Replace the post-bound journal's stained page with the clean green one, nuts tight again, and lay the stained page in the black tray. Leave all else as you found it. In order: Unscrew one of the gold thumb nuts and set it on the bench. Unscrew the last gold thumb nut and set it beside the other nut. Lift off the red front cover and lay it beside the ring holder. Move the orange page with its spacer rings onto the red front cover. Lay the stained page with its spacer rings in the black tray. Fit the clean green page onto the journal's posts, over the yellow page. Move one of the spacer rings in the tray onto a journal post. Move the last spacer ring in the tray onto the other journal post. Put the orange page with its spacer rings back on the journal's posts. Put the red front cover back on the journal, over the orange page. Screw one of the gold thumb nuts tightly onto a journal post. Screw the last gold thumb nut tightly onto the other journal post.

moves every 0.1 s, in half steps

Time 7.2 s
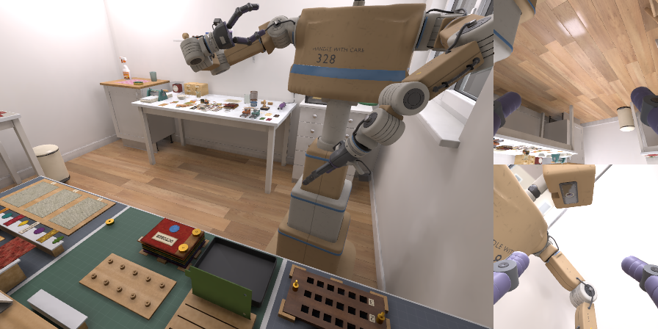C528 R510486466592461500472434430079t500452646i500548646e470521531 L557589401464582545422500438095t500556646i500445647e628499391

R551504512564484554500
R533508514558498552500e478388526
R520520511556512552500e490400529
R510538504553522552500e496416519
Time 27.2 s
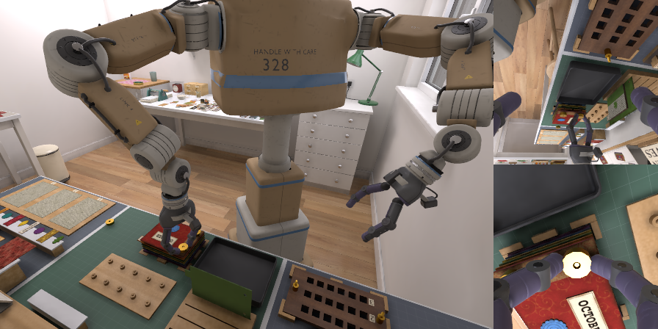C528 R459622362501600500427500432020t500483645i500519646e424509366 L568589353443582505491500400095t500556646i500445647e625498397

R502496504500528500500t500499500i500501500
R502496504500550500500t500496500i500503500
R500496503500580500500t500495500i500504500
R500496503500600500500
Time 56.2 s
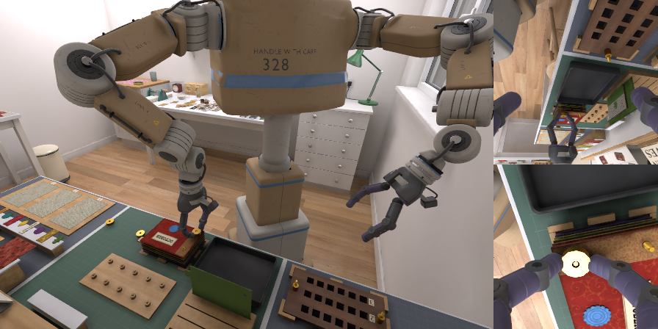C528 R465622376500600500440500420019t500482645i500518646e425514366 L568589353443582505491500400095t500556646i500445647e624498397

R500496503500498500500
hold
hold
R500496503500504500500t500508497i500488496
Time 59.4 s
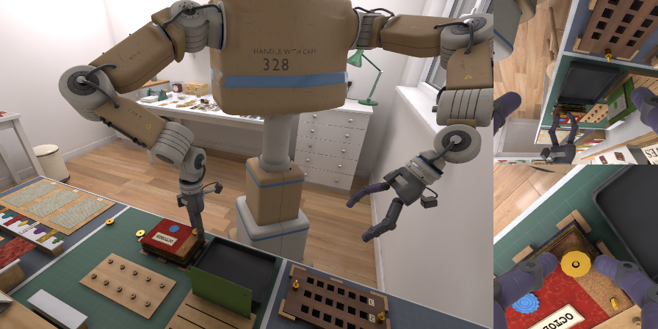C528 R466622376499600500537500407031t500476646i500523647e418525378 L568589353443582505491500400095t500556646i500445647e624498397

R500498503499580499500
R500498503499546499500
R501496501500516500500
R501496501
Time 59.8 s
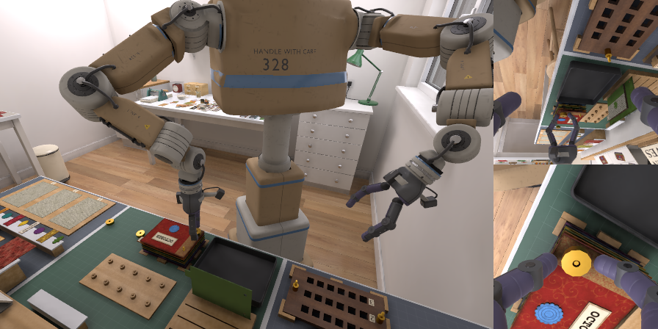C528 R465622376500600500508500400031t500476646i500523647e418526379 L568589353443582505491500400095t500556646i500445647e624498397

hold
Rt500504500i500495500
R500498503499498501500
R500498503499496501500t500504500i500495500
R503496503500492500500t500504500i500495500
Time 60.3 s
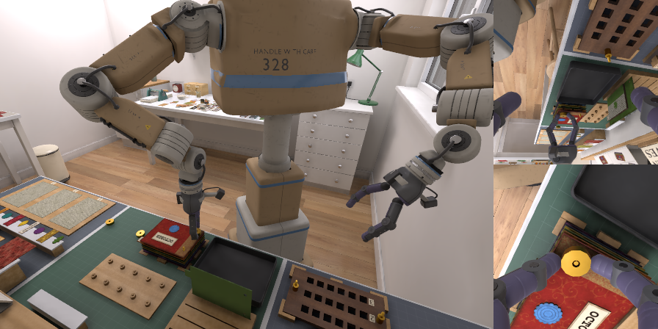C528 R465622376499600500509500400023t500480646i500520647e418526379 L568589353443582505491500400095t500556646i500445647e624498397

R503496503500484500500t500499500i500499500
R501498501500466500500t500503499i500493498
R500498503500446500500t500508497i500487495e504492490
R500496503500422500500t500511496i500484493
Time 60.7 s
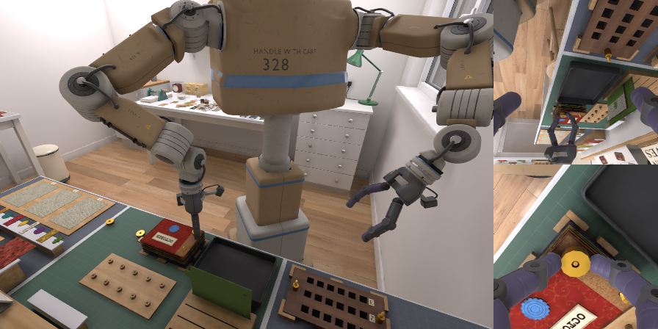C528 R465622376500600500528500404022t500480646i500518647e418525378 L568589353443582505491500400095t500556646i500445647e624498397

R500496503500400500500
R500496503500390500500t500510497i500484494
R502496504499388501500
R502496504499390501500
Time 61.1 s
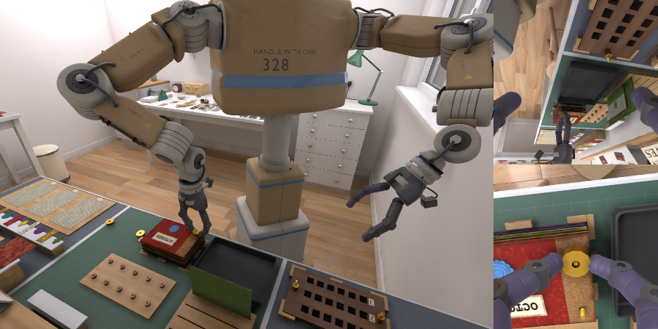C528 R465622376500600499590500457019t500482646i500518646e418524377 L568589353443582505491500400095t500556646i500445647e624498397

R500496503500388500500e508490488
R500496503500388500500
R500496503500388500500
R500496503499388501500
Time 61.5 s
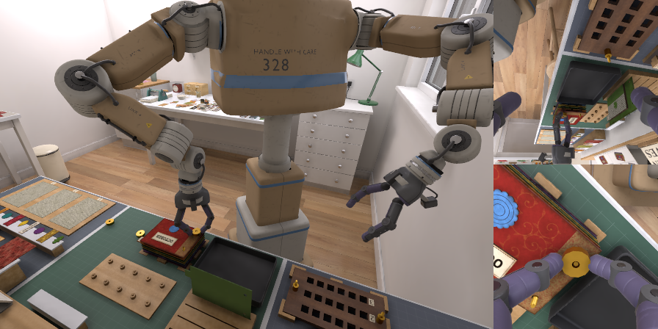C528 R465622376501600499592500539019t500482646i500518646e419522375 L568589353443582505491500400095t500556646i500445647e625498397

R500496503499390501500
R500496503501390501500e509490487
R501496501501388501500
R501496501499388501500
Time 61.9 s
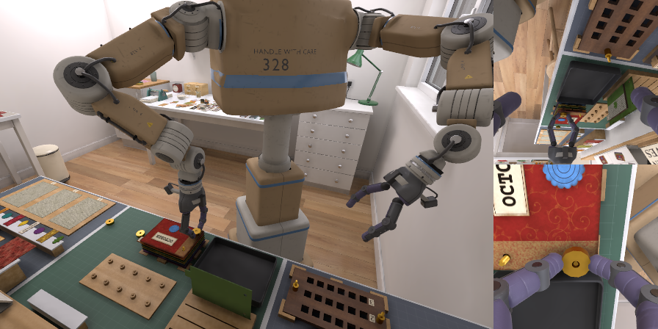C528 R465622376500600500533500594019t500482646i500518646e420520373 L568589353443582505491500400095t500556646i500445647e624498397

R500496503500390500500
R500496503500388500500e508490488
R501496501500392500500
R501496501500388500500
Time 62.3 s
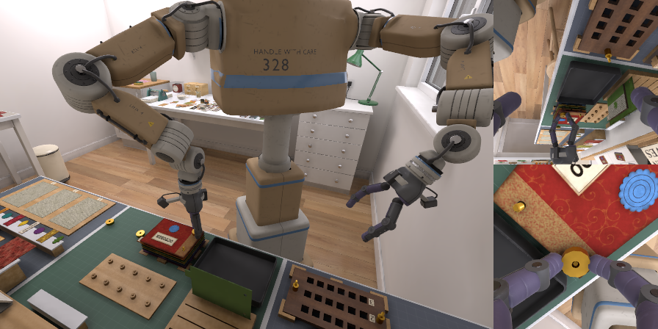C528 R465622376500600500454500589019t500482646i500518646e421518372 L568589353443582505491500400095t500556646i500445647e624498397

R500496503500388500500
R502496504497390500500e511490488
R502496504499388501500
R501496501500390500500
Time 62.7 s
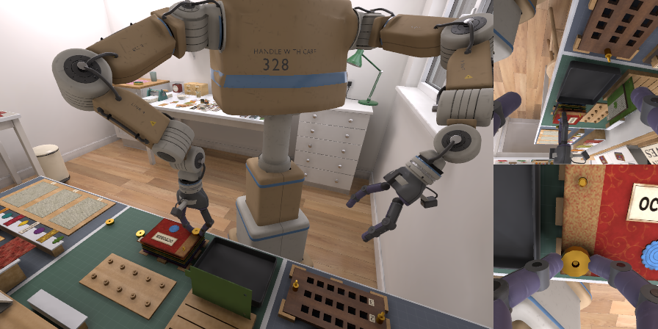C528 R465622376500600500403500525019t500482646i500518646e423517369 L568589353443582505491500400095t500556646i500445647e624498397

R501496501500388500500
R501496501500388500500
R501496501500392500500
R500496503500402500500e515490487
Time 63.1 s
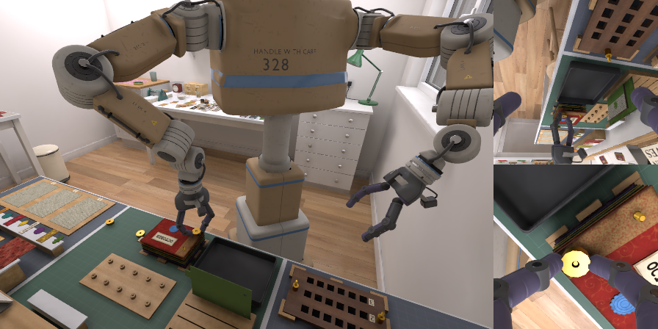C528 R465622376500600500417500445019t500482646i500518646e424515368 L568589353443582505491500400095t500556646i500445647e624498397

R502496504499422501500
R503498503499452501500
R501498501500482500500
R500496503
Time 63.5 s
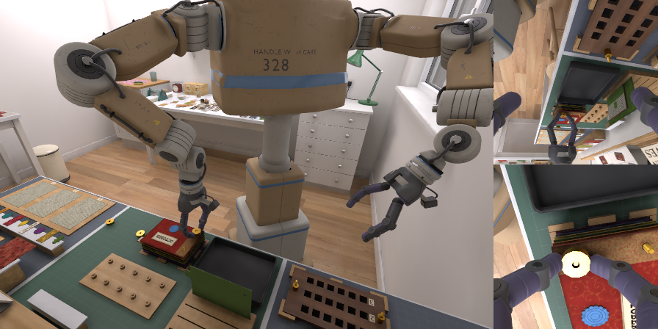C528 R465622376500600500443500418019t500482646i500518646e426514366 L568589353443582505491500400095t500556646i500445647e625498397

hold
Rt500508497i500488496
R500498503500504500500t500503499i500496499
R500496503500512500500t500499500i500501500
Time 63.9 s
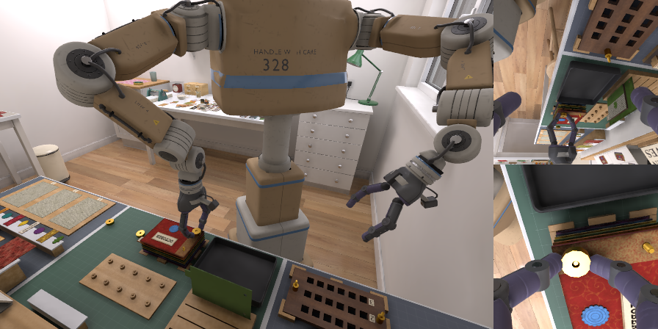C528 R465622376500600500442500419020t500482646i500518647e425514366 L568589353443582505491500400095t500556646i500445647e625498397

R500496503500528500500t500497500i500503500
R501498501500550500500t500495500i500505500
R501498501500578500500t500496500
R502498504500598500500
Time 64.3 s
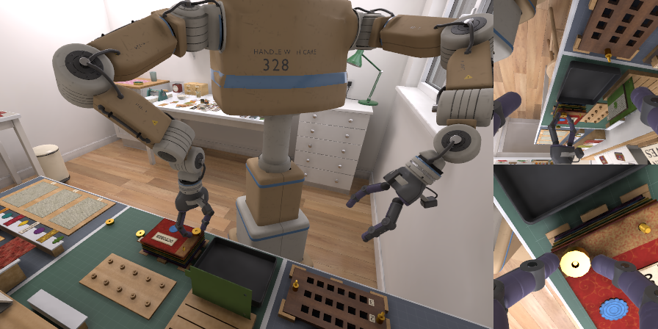C528 R465622376500600500416500446029t500477646i500522647e424515368 L568589353443582505491500400095t500556646i500445647e624498397

R502496504500608500500
R501496501500610500500
R501498501500612500500e499506504
R500498503500610500500
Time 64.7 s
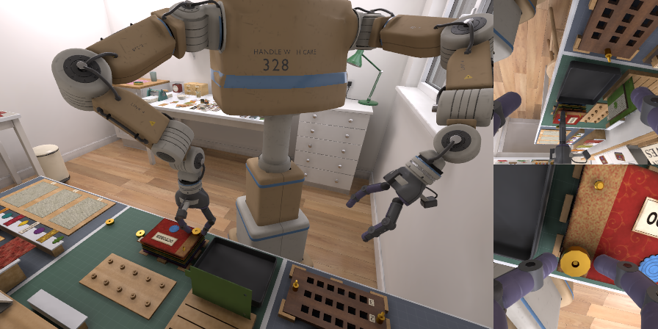C528 R465622376501600500403500526031t500476646i500523647e422517370 L568589353443582505491500400095t500556646i500445647e624498397

R501496501500610500500
R500496503500612500500
R500498503500612500500
R503498503500610500500
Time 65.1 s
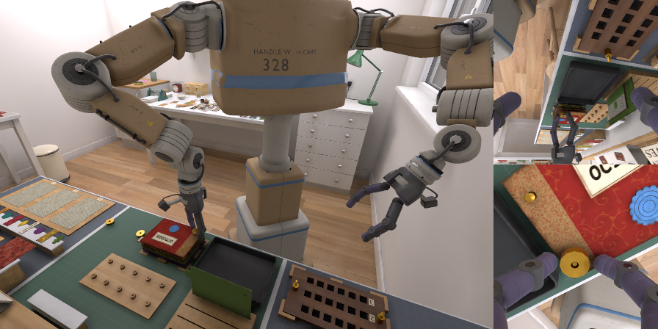C528 R465622376501600500455500589031t500476646i500523647e420519372 L568589353443582505491500400095t500556646i500445647e625498397

R503496503500612500500e501504501
R500496503500612500500
R500498503500610500500
R500498503500614500500
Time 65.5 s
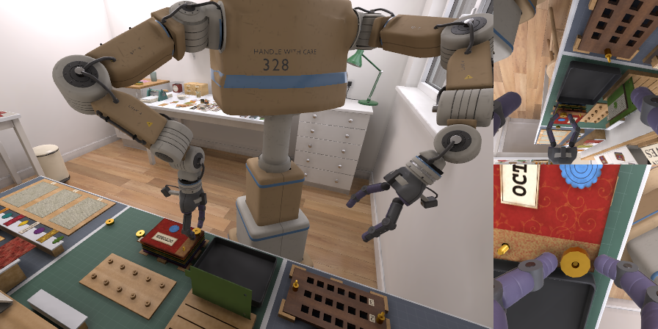C528 R465622376501600499527500596031t500476646i500523647e419520374 L568589353443582505491500400095t500556646i500445647e624498397

R501498501500610500500
R501496501500610500500
R503496503500610500500e503506500
R502498504500610500500
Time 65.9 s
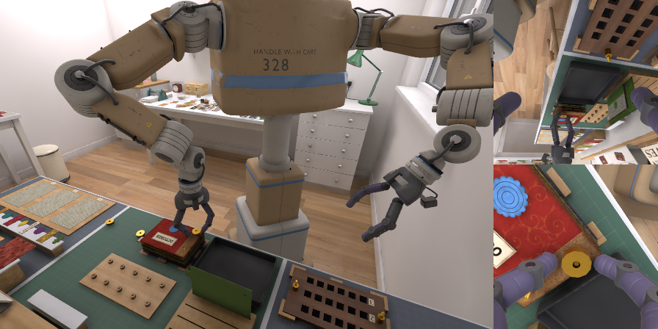C528 R465622376500600499594500534031t500476646i500523647e419522375 L568589353443582505491500400095t500556646i500445647e624498397

R501498501500610500500
R500496503500610500500
R500496503500610500500
R501498501500612500500
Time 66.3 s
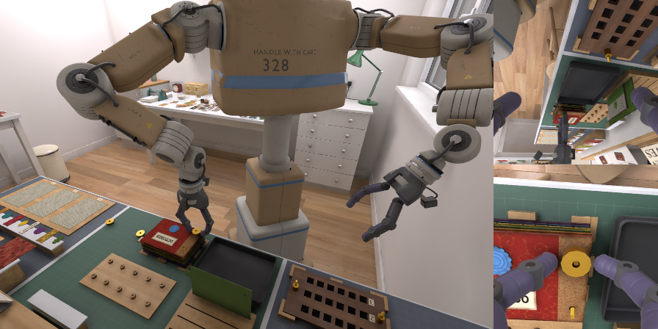C528 R465622376500600499589500454031t500476646i500523647e418524377 L568589353443582505491500400095t500556646i500445647e625498397

R501498501500612500500e501504501
R502498504500608500500
R502496504500596500500
R500496503499578499500
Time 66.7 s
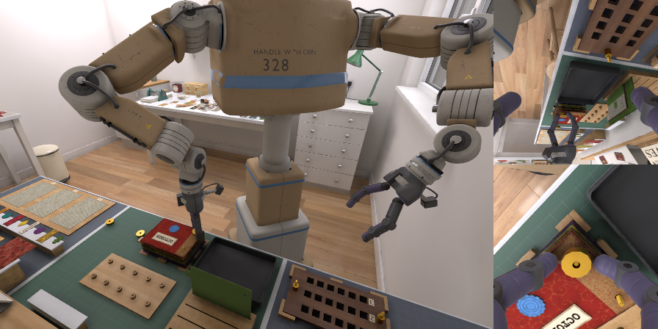C528 R465622376499600500529500404031t500476646i500523647e418525378 L568589353443582505491500400095t500556646i500445647e624498397

R501498501499546499500
R501498501500516500500
hold
hold
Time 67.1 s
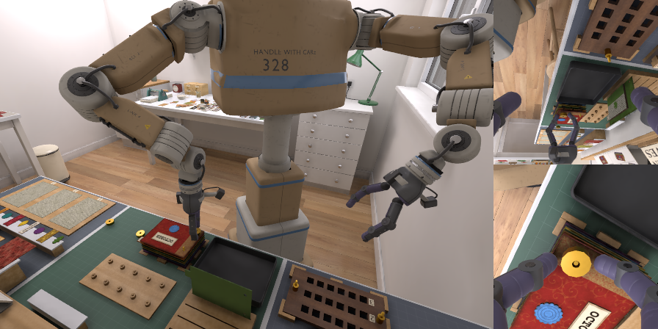C528 R465622376500600500508500400031t500476646i500523647e418526379 L568589353443582505491500400095t500556646i500445647e624498397

Rt500505500i500495500
R500496503499496501500
R500496503499492501500t500505500i500495500
R501498501500484500500t500501500i500498500
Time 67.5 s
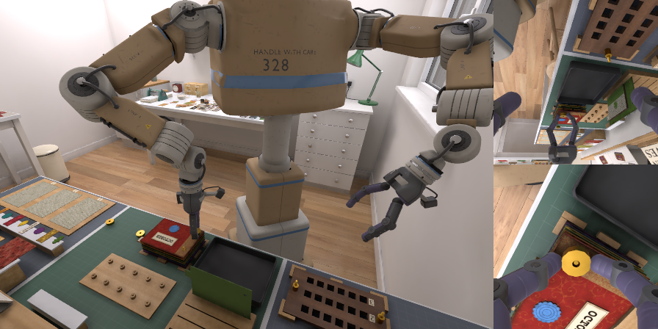C528 R465622376499600500513500401023t500481646i500520647e418526379 L568589353443582505491500400095t500556646i500445647e624498397

R501498501500466500500t500504499i500493498
R500496503500446500500t500508497i500487495
R500496503500420500500t500511496i500484494e505492491
R500498503500400500500
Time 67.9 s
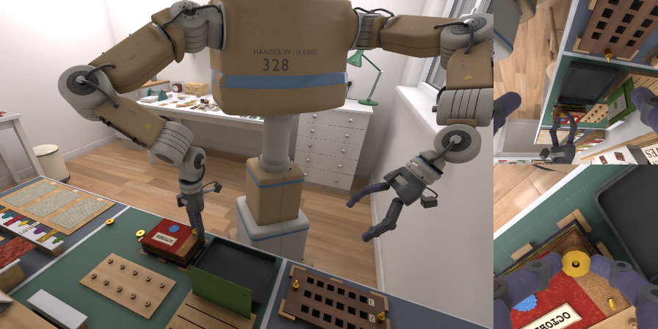C528 R465622376500600500558500418020t500482646i500518646e418525378 L568589353443582505491500400095t500556646i500445647e624498397

R502496504500390500500t500511496i500484494
R502496504500390500500
R500496503499390501500e507490487
R500496503499388501500
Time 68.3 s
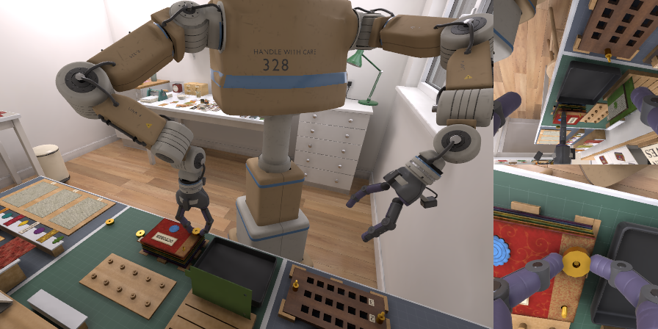C528 R465622376500600499599500488019t500482646i500518646e419523376 L568589353443582505491500400095t500556646i500445647e624498397

R503496503500388500500
R503496503500390500500
R500496503500390500500
R500496503499388501500
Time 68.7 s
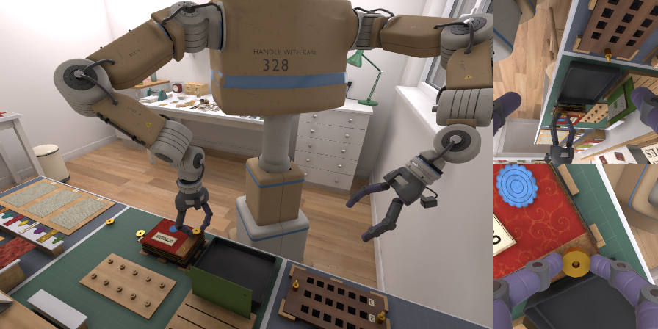C528 R465622376501600499576500565019t500482646i500518646e419522375 L568589353443582505491500400095t500556646i500445647e625498397

R502496504499392501500e509490487
R503496503499390501500
R501496501500390500500
R500496503501388501500
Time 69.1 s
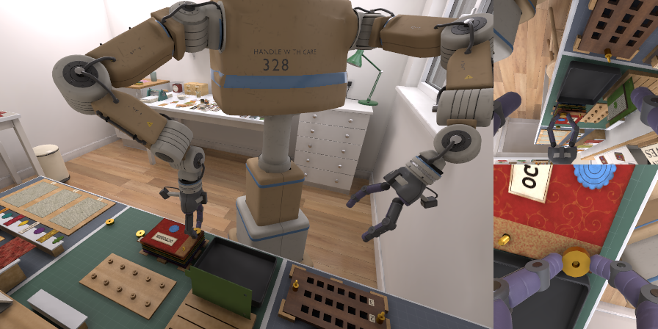C528 R465622376501600500503500600019t500482646i500518646e420520373 L568589353443582505491500400095t500556646i500445647e625498397

R500496503499388501500
R500496503499390501500e509490487
R500496503500388500500
R501498501500390500500
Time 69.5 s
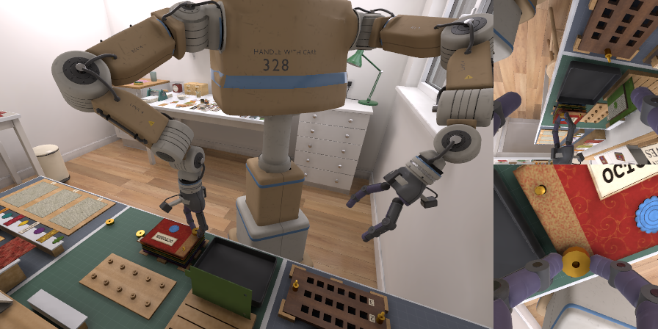C528 R465622376501600500428501569019t500482646i500518646e421518371 L568589353443582505491500400095t500556646i500445647e625498397

R501498501500392500500
R500496503500390500500
R501494501499392501500e512490487
R503494503499390501500
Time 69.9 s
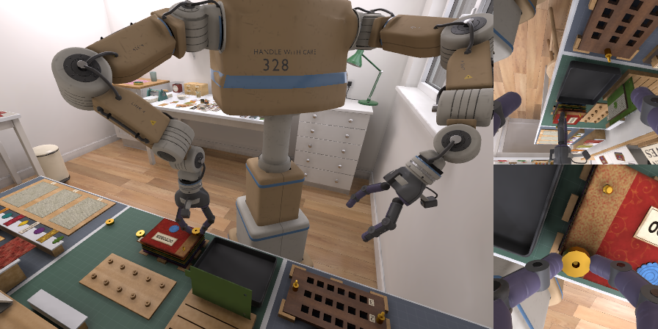C528 R465621376500600500400500494019t500482646i500518646e423516369 L568589353443582505491500400095t500556646i500445647e625498397

R503494503500388500500
R500494503500390500500
R500494503500404500500e512486487
R501494501500422500500
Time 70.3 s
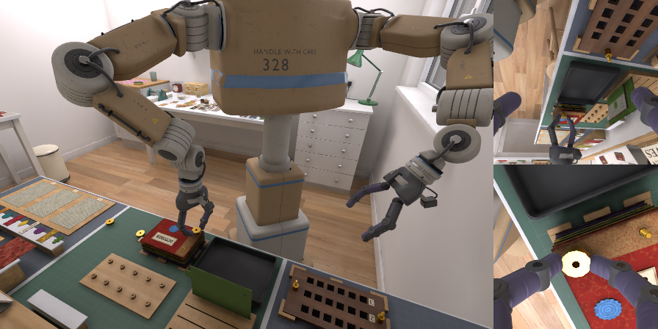C528 R465621376500600500432500426019t500482646i500518646e424514367 L568589353443582505491500400095t500556646i500445647e624498397

R501494501500454500500
hold
hold
hold
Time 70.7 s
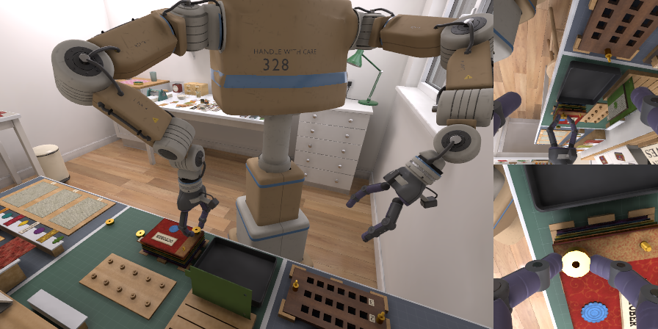C528 R465620376500600500443500418019t500482646i500518646e425513366 L568589353443582505491500400095t500556646i500445647e624498397

R500486503499512501500
R499474504499528501500
R488474510500554500500
R471478517500582500500
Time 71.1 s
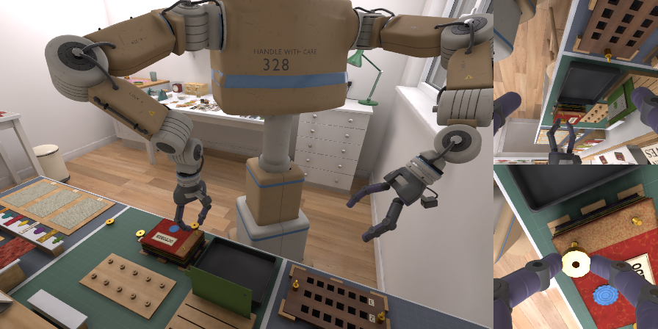C528 R463616377500600500420500439019t500482646i500518646e422512368 L568589353443582505491500400095t500556646i500445647e624498397

R446488529500594500500
R425494539500600500500
R406498551500602500500
R393498556500602500500
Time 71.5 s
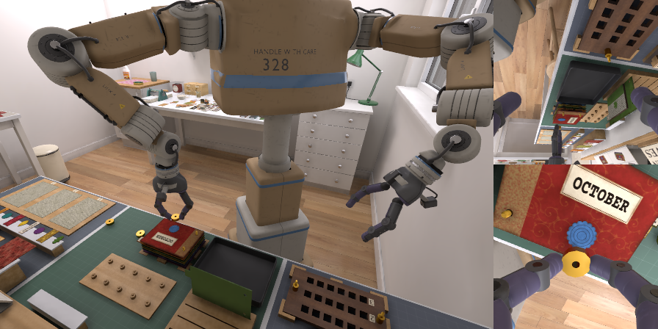C528 R446616386500600500401500510019t500482646i500518646e407508382 L567589353443582505491500400095t500556646i500445647e624498397

R394500555500602500500
R400506552499602501500
R419526542499600501500
R439546530497600500500
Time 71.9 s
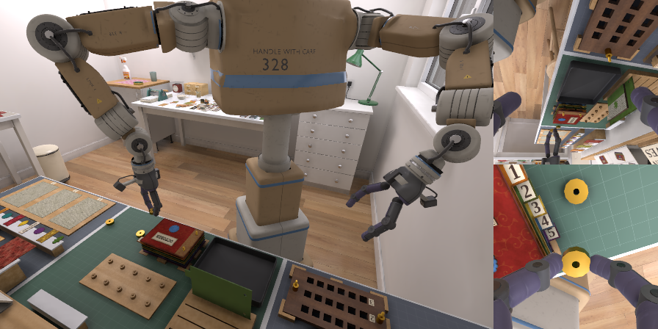C528 R426620396500600500436500577019t500482646i500518646e396501398 L568589354443582505491500400095t500556646i500445647e624498397

R467560518499590499500
R486566509500576500500
R497550503500546500500
R501528501499520501500
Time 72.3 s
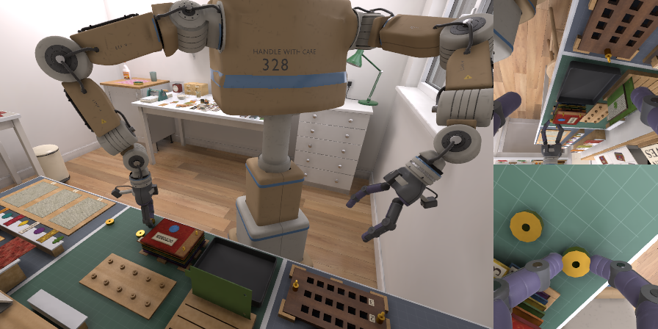C528 R423632398500600500476500597019t500482646i500518646e400509394 L568589353443582505491500400095t500556646i500445647e624498397

R502512504
hold
R502496504500500500500
hold
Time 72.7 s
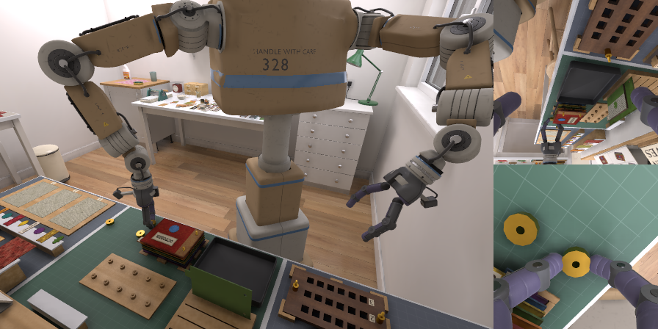C528 R423634398500600500479500598019t500482646i500518646e401511393 L568589353443582505491500400095t500556646i500445647e624498397

R501498501t500508497i500488496
Rt500503499i500496499
R500498503t500499500i500501500
Rt500497500i500503500
R500496503500502500500t500495500i500505500
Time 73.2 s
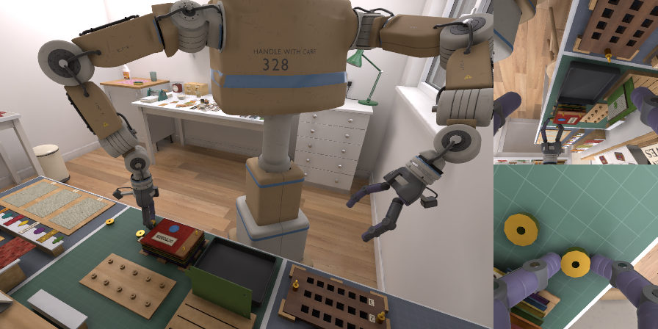C528 R423634398500600500479500598024t500479646i500520646e401511393 L568589353443582505491500400095t500556646i500445647e624498397

R501490501500510500500t500493500i500507500
R501482501500524500500t500495500
R504464501500552500500i500503500
R508446497499576501500
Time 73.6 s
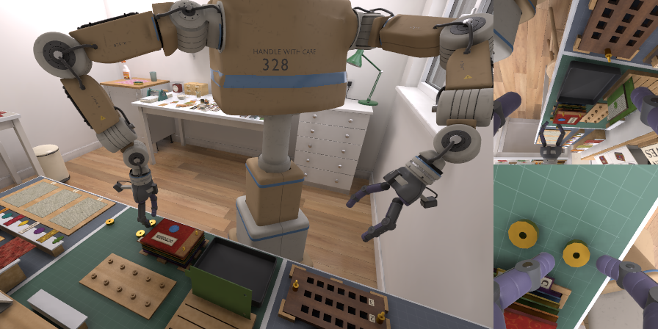C528 R423628398499600500508500600035t500474646i500525647e399508395 L568589353443582505491500400095t500556646i500445647e624498397

R515438490500588500500
R528440479499596499500
R540466469500594500500
R550488459500596500500
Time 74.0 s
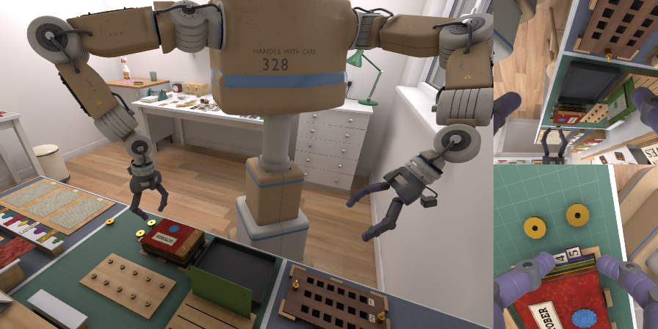C528 R430619392500600500570501571035t500474646i500525647e396502398 L568589353443582505491500400095t500556646i500445647e624498397

R561498450500596500500
R567500445500598500500
R563498450500598500500
R554496457500596500500
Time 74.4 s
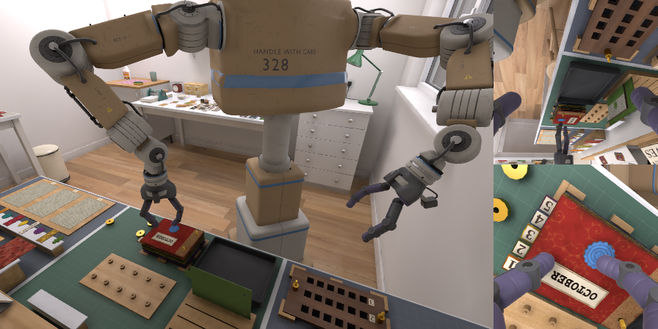C528 R443619380500600500600500506035t500474646i500525647e403509388 L568589353443582505491500400095t500556646i500445647e624498397

R541498467500586500500e530518462
R530498476500572500500
R517496488500546500500
R507498498500520500500
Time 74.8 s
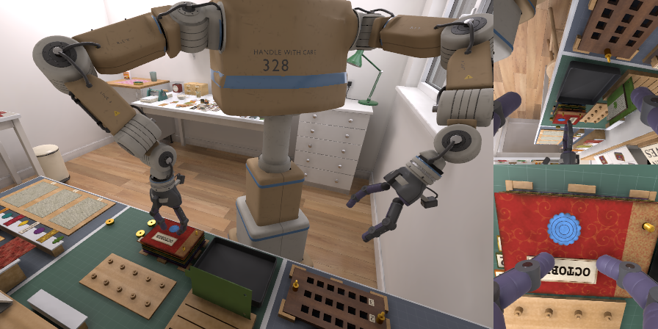C528 R448619375500600500593500462035t500474646i500525647e407512382 L568589353443582505491500400095t500556646i500445647e625498397

R504498501
hold
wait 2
Rt500496501i500504501
Rt500477503i500524503
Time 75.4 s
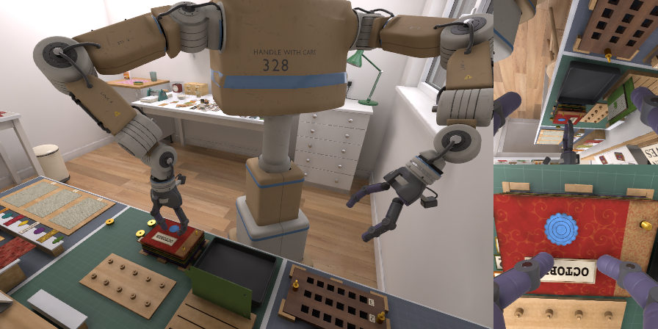C528 R448619375500600500592500462039t500472646i500527647e408512382 L568589353443582505491500400095t500556646i500445647e625498397

Rt500450497i500552497
Rt500439485i500566484
Rt500449479i500556479
Rt500470482i500533482
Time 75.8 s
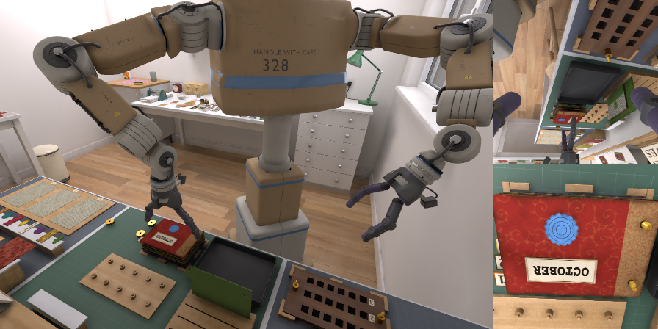C528 R448619375500600500592500462126t500412636i500588638e408512382 L568589353443582505491500400095t500556646i500445647e625498397

hold
hold
Rt500493493
hold
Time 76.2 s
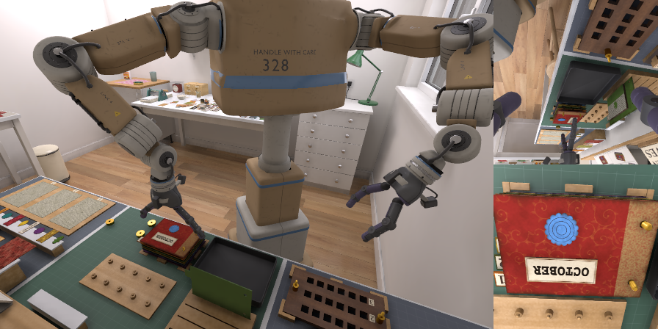C528 R448619375500600500592500462126t500399627i500602629e408512382 L568589353443582505491500400095t500556646i500445647e625498397

R500500503
R500508503
R501518501
R501524501
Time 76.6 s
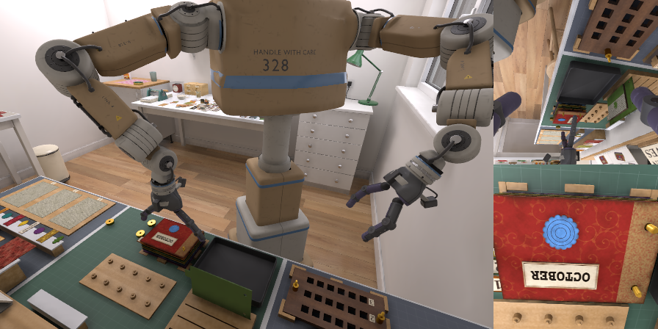C528 R448623375500600500592500462126t500399627i500602629e408513382 L568589353443582505491500400095t500556646i500445647e625498397

R501526501
R500524503
R499518501497502500500
R500508503
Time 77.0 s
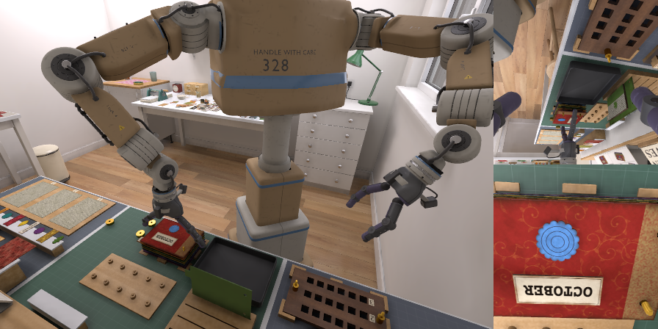C528 R448628375500600499592500461126t500399627i500602629e410517381 L568589353443582505491500400095t500556646i500445647e625498397

hold
hold
R501498501501498501500t500507506i500492505
Rt500512510i500487508
Ri500488508
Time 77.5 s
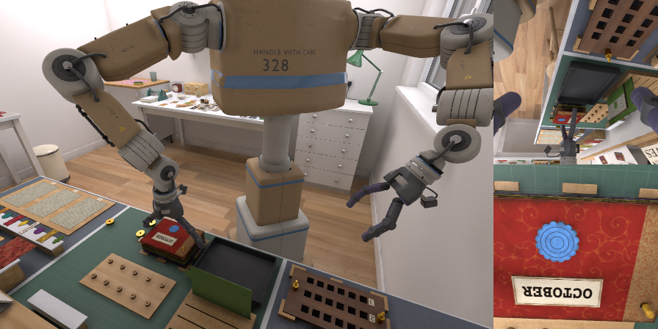C528 R448628375499600500592501462126t500404631i500596633e411517381 L568589353443582505491500400095t500556646i500445647e625498397

R503496503t500512509i500489507
Rt500512508i500489507
Rt500511507i500487508
Rt500501500i500494503
